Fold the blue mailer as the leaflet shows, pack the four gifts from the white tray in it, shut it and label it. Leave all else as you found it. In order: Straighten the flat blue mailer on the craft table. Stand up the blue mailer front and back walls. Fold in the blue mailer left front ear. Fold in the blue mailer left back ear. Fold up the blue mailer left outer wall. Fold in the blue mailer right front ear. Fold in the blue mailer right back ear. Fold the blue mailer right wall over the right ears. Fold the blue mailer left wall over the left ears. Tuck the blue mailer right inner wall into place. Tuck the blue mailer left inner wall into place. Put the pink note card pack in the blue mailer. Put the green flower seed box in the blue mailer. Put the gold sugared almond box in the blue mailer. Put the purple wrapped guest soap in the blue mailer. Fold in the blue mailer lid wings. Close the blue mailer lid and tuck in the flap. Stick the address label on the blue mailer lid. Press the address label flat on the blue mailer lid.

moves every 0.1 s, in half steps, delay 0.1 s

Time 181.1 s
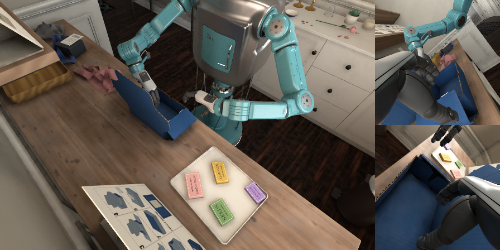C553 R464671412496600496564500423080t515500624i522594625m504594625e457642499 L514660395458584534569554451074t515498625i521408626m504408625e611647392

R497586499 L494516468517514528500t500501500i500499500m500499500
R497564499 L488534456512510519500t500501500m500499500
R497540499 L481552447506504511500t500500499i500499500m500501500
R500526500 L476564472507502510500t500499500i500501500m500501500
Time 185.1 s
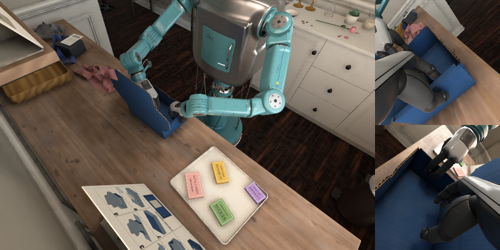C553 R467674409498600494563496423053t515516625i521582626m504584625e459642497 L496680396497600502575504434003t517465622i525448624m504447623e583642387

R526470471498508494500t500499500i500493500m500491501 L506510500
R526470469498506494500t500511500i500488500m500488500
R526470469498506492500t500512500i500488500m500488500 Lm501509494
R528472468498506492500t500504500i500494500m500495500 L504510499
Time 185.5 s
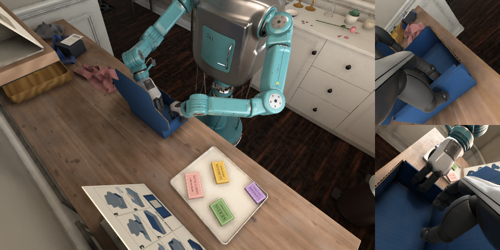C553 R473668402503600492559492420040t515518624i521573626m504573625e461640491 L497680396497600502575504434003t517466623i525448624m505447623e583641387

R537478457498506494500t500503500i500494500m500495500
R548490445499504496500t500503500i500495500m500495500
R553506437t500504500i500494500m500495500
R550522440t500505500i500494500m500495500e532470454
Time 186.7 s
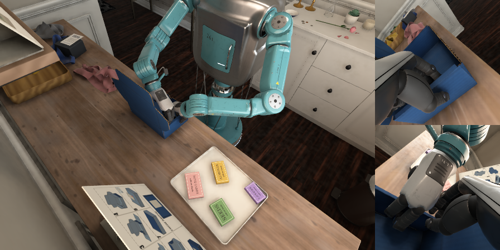C553 R486667387506599491556490418008t516534625i521556626m504556625e470633479 L497680396497600502575504434003t517466622i525448624m506447622e583642387

R500504500t500506498i500496498m500498499 Lt500478492i495517491m499510494
R502512499500504500500t500502500i500499500m500499500
R500520500i500501500m500501500e494504506
R498524501e492500507 Lt502479492i500515493m501511493
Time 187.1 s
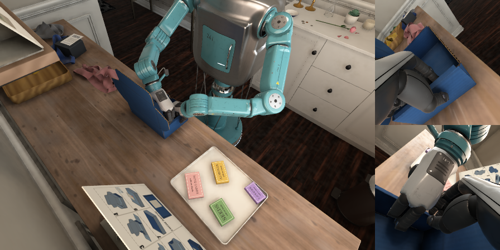C553 R486670387505599491555490417003t516537624i521555625m504555625e469634480 L497681396497600502574504433003t515466622i519448623m504447622e583642387

R494526502m500501500e494500506
R495530504e497504505
R495534504e497506505 Lm498510494
Ri500502501m500501501
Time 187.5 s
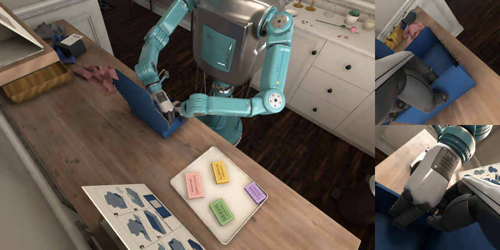C553 R486671387506599489555487417003t516537625i521554624m504555624e468633481 L497680396497600502574503433003t516466623i520448624m508447622e583641387

R493534504
Ri500503502m500503502
Ri500504502
Lm498511493
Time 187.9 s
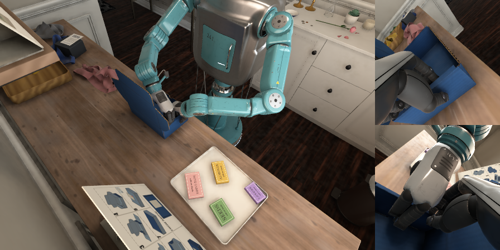C553 R486670387507599489555487417003t516537625i521554625m504555625e468633481 L497680396497600502574503433003t516466623i520448624m507447622e583642387

Ri500505502
Rm500504502 Lt503481494i500514493
Lt503485496i500511495m502509494
Ri501505502 Lt502489497i499508497m502507496
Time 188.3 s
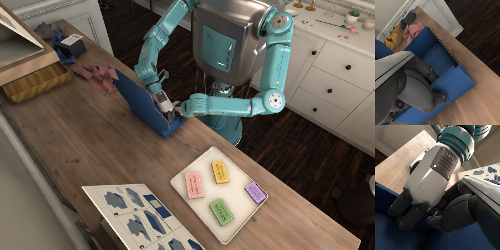C553 R486670387507599489555487418004t516537625i521555625m504556625e468633481 L497680396497600502574503433004t515467623i522448624m503448622e583642387

Ri501505502 Lt500496499i499503499m500502499
Lt499500499i499499500m498499500
Ri500505501 Lm499499500
hold
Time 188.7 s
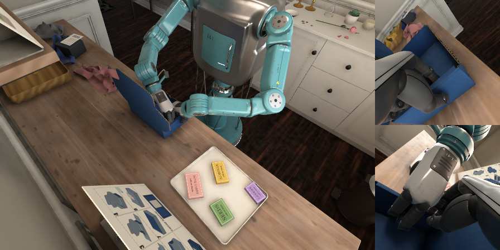C553 R486670387507599489555487417005t516537625i521556626m504557626e468633481 L497681396497600502574503433007t515468623i520446624m503446622e583642387

Lt500499500
R495534504i500505501m500502501
Lm499501500
hold
hold
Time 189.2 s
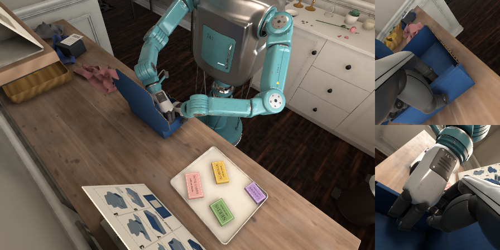C553 R486671387507599489555487417005t516537625i521556625m504556625e468633481 L497681396497600502574503433007t515468623i520446624m502446622e584642388

R495510504i500505502m499502501 Lt500498499i501501499
R494486506 Lt501499501i501498501m502497503
R493454511m500501500 Lt501492499i501503499m502499501
R491428524i500499500m500499499 Lt502484496i500509497m502503499
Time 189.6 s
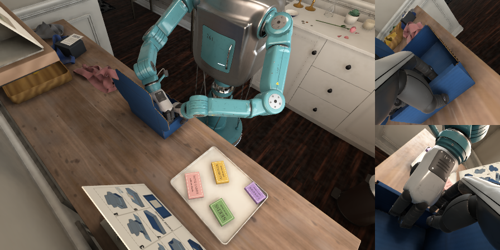C553 R485667388506599491555489417008t516537625i521561627m504558626e466632481 L497682395497600502574503433007t515467623i521445625m503444624e584642387

R480436555i500496499 Lt503475490i499517492m501509495
R469460581502502499500t500498500i500498499m500501500 Lt502478491
R469478594502504499500t500495500i500503499m500505500 Lt502478491i499517492m501509496
R475488598504506501500t500498500i500501500m501502500 Lt502479492i499516493
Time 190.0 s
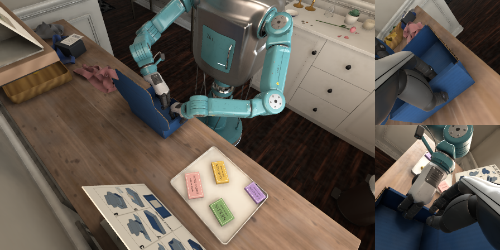C553 R480656403505599491554490416009t515535625i521559626m504559626e455633493 L497682396497600502574504433004t516464623i523446624m504445624e584642387

R478494602507508502500t500494500i500506500m500506500 L500494500t502481493i497514494m501507497
R480498603507508502500t500498500i500502500m500502500 L500492500t501482493i495511495
R480500603507508502500t500493500i500507500m500507500 L500498500t502484495i498510496m500506497
R482498602506510500500t500498500i500501500m500501500 L500506500t502489497i499507498m500505498
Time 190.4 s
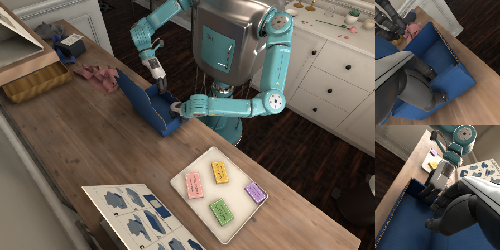C553 R475655424502600494549494413019t515530625i521564626m504564626e447637511 L497681396497600502574504433004t515465623i521446624m505445624e584642387

R483498604507510502500t500494500i500506500m500506500 L500508500t501496499i500503499m500502499
R483498604507510502500t500498500i500501500m500501500 Lt500500499i501500500m501500500
R480500603507510502500t500493500i500507500m500506500 Lt500501500i500499500m500499500
R482500596507510502500t500489500i500510500m500510500e486480595 Lt500501500i500498500m500498500
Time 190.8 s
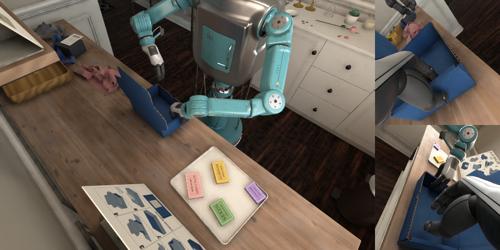C553 R471655446500600498542498409028t515525625i521568626m504568626e443636531 L497682396497600502574504433007t515467624i521445625m505444625e584642388

R490500560506506500500t500485500i500515500m500515500 Lt500501500i500498500m500497500
R495500523t500483500i500517500m500517500 Lt500505500i500493500m500493500
Rt500482500i500517500m500517500 Lt500511500i500487500m500488500
Lt500511500i500485500m499487500
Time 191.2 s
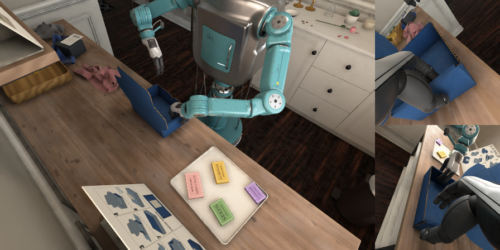C553 R470654454500600500539500408067t515506625i521588626m504588626e442634539 L497682396497600502574504433020t515472624i521438625m505436625e584642388

hold
Lm500495501
L500500500t500501501m500498501
L500476500
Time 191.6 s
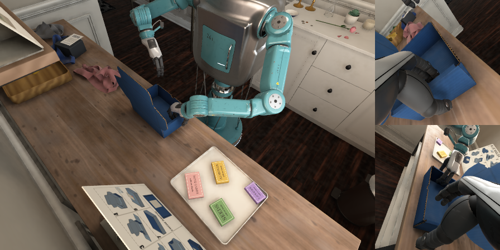C553 R470654454500600500539500408080t515499625i521594626m504594626e442634539 L497682396497600502574504433037t515480624i521428625m504427625e584642388

L500436500
L508412506500494500500t501504500i500495501m500495500
L523416518499488498500
L543432530499480498500t500504500i500495500
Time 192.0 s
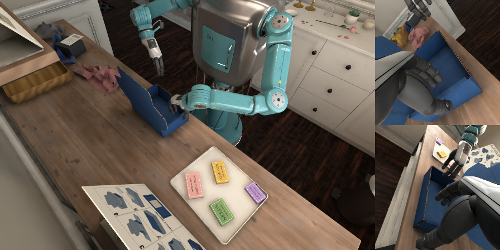C553 R470655454500600500539500408080t515499625i521594626m504594626e442634539 L499666397497600501577503436044t515483625i521424626m504423626e585637384

L559448540499470496500t500508500i500492500m500493500e565482486
L568458548499464496500t500504500i500496500m500497500e572482488
L569462552499464496500t500508500i500493500m500493500
L554472539501472497500t500511500i500490500m500489500
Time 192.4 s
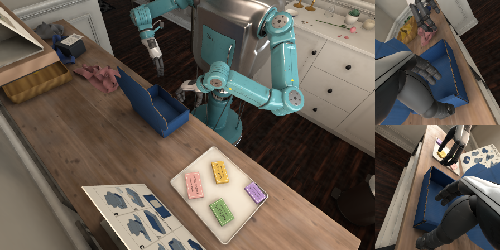C553 R470655454500600500539500408080t515499625i521594626m504594626e442634539 L513656407499600499590500457056t515489625i521417626m504418626e599633382

R500500500 L527486519t500512500i500488500m500488500
hold
L500500500
hold
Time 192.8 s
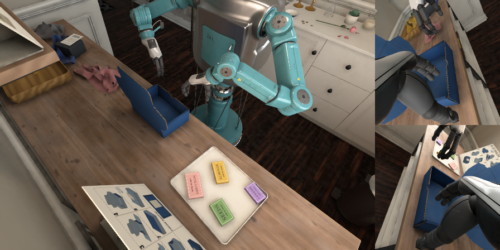C553 R470655454500600500539500408080t515499625i521594626m504594626e442634539 L516655409500600500592500462079t515500625i521406626m504406626e602633382

L500500500
B500504499
B500510497
B500518494
B500525492
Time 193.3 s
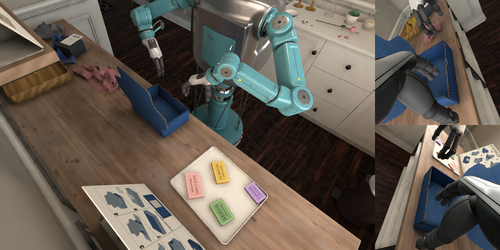C553 R471655453500600500539500408080t515499625i521594626m504594626e445634537 L517655408500600500592500461080t515501625i521406626m504406626e604633378

B501532490
B501538488
B501545485
B500550484
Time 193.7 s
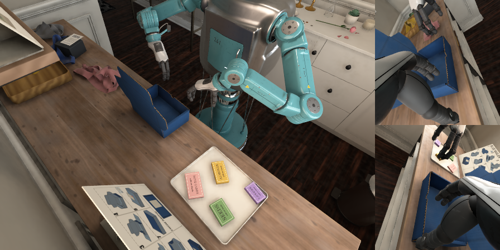C553 R480655445500600500536500407080t515499625i521594626m504594626e458634530 L524655399500600500591500458080t515501625i521406626m504406626e610633365

B500555482
B501559481
B501563480
B501566479
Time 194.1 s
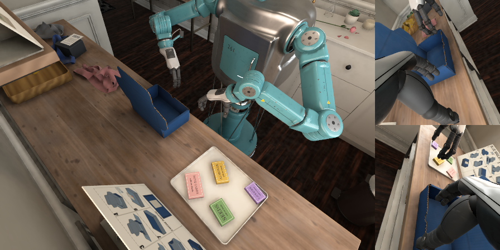C553 R494655433500600500530500405080t515499625i521594626m504594626e477634518 L536655383500600500588500453080t515501625i521406626m504406626e620633345

B502569478
B502571477
B501571477
B501571477
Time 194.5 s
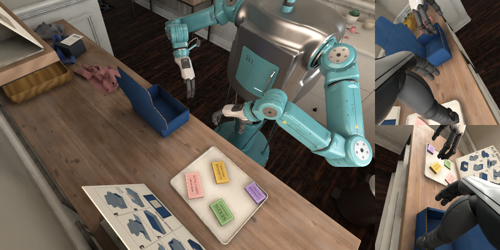C553 R510655415500600500524500403080t515499625i521594626m504594626e499634502 L548655363500600500585500447080t515501625i521406626m504406626e630633319

B501571477
B502570478
B502567479
B501564479
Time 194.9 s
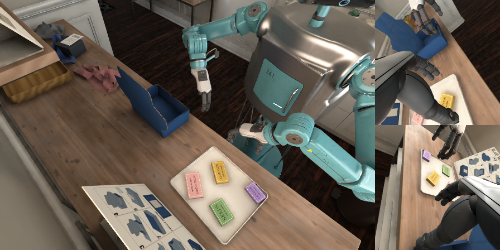C553 R526655397500600500517500401080t515499625i521594626m504594626e520634484 L560655342500600500581500442080t515501625i521406626m504406626e638633293

B501561480
B501557482
B501552484
B500546485
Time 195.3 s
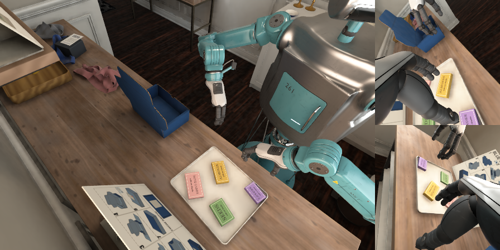C553 R537655381500600500511500401080t515499625i521594626m504594626e536634468 L569655324500600500578500437080t515501625i521406626m504406626e644633271

B500540487
B500534489
B500528491
B500520493
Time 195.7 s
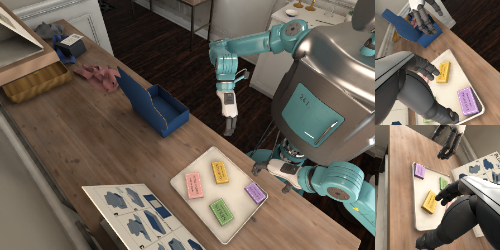C553 R544655370500600500508500400080t515499625i521594626m504594626e546634459 L574655312500600500575500434080t515501625i521406626m504406626e646633258

B500513496
hold
hold
hold
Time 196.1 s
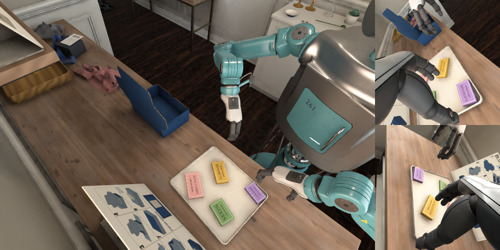C553 R546655367500600500507500400080t515499625i521594626m504594626e548634456 L575655309500600500574500433080t515501625i521406626m504406626e647633255

hold
hold
R493498523 L462510506500484500500t500501500m500499500
R485498547 L421518515500468500500i500499500
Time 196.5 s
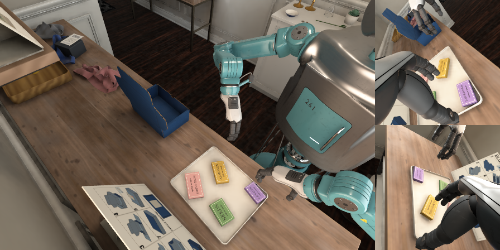C553 R546655367500600500507500400080t515499625i521594626m504594626e549633458 L574655309500600500575500434080t515501625i521406626m504406626e645633256

R480500557 L402522521500460500500m500499500
R483498552 L404524520500460500500t500501500i500498500m500498500
R491498532 L405524518498460501500
L405522518498458501500t500501500
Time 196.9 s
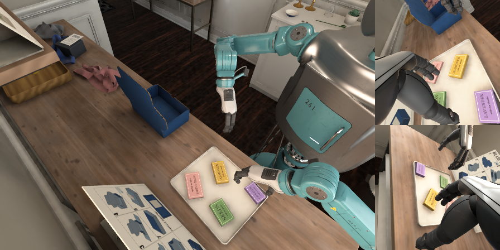C553 R543654378500600500506500400080t515499625i521594626m504594626e552630468 L555660313501600501590500457083t515502625i522404626m504404626e629637265

L403522518499458503500t500501500
R498500501 L403524518499460503500t500501500i500499500m500499500
L403524518499460503500t500501500
L403522518499460503500t500501500m500498500
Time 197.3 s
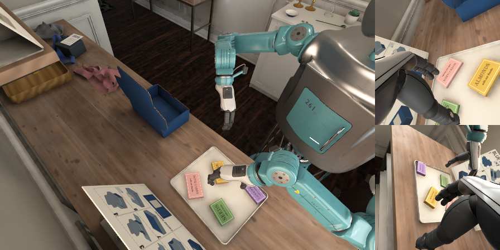C553 R543654379500600500507500400080t515499625i521594626m504594626e552630468 L535664317501600500599499485085t515503624i522403626m504403626e615638277

L403522518501458502500
L409520516499462503500
L443514512499476503500
hold
